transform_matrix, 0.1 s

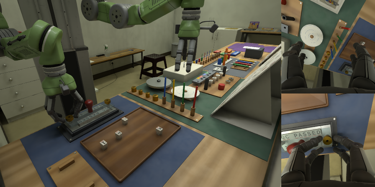R 355 -76 864, 0 -1 -100, 12 -99 1, 27, tips 18 -21 147, 18 22 147, -18 22 146, -18 -21 146. L 466 364 996, 0 0 -100, 57 -82 0, 126, tips 18 74 147, 18 -74 147, -18 -74 147, -18 74 147. Base. Camera 883 -100 1172, -76 46 -45, 53 85 -3
right matrix: 0.992 0.124 0.001 0.355 0.124 -0.992 -0.006 -0.076 0.001 0.006 -1.000 0.864; gripper: 0.027; thumb: 0.018 -0.021 0.147; index: 0.018 0.022 0.147; middle: -0.018 0.022 0.146; ring: -0.018 -0.021 0.146
left matrix: 0.819 0.574 -0.001 0.466 0.574 -0.819 0.001 0.364 0.000 -0.001 -1.000 0.996; gripper: 0.126; thumb: 0.018 0.074 0.147; index: 0.018 -0.074 0.147; middle: -0.018 -0.074 0.147; ring: -0.018 0.074 0.147
base: 0.000 0.000 0.000

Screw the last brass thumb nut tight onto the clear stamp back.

right matrix: 0.833 0.554 0.003 0.352 0.554 -0.833 -0.005 -0.084 -0.001 0.006 -1.000 0.864; index: 0.018 0.021 0.147; middle: -0.018 0.021 0.146
left matrix: 0.819 0.574 0.000 0.466 0.574 -0.819 0.003 0.364 0.001 -0.002 -1.000 0.996
